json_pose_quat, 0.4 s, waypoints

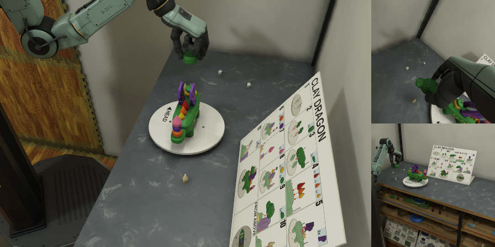R 570 -146 142, 0 0 -100, 87 -49 0, 23, tips 19 27 148, 23 85 150, 8 54 76, -13 52 67. Base. Camera 251 -992 715, 24 68 -69, 94 -34 -1
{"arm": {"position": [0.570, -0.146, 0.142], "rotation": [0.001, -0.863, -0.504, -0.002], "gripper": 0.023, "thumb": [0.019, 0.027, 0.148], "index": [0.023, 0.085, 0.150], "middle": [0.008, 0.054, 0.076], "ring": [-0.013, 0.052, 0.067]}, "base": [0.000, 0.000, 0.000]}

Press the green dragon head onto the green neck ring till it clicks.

{"arm": {"position": [0.539, -0.231, 0.166], "rotation": [-0.001, -0.875, -0.484, 0.000], "gripper": 0.008, "thumb": [0.026, 0.067, 0.134], "index": [0.027, 0.045, 0.134]}}
